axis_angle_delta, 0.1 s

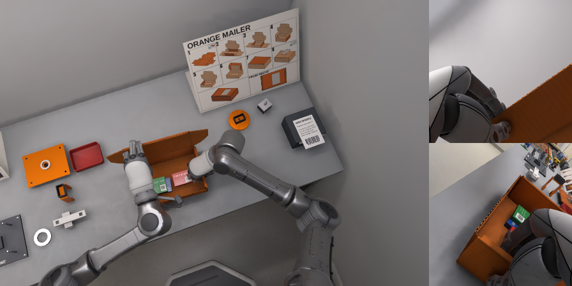R 539 -165 816, 1 0 -100, -2 100 0, 5, tips 17 38 134, 25 60 134, 7 59 134, -11 47 60. L 629 1 1043, 82 2 -57, -57 -1 -82, 0, tips 19 -51 129, 24 -63 135, 10 -64 135, -11 -47 60. Base. Camera 237 -107 2099, 30 -10 -95, -33 -94 0

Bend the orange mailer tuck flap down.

right position: -0.1 0.0 -0.5; rotation: 0.53 0.84 -0.12 0.6; gripper: 0.0; thumb: 0.1 0.9 -0.3; index: 0.0 -0.2 -0.1; middle: 0.0 -0.2 -0.1; ring: 0.0 -0.1 0.0
left position: -1.2 -0.2 -2.8; rotation: 0.03 -1.00 -0.07 6.9; thumb: 0.2 -2.2 -1.2; index: -0.2 1.9 -0.8; middle: -0.5 1.8 -0.9; ring: 0.0 0.0 0.0
base: 0.0 0.0 0.0
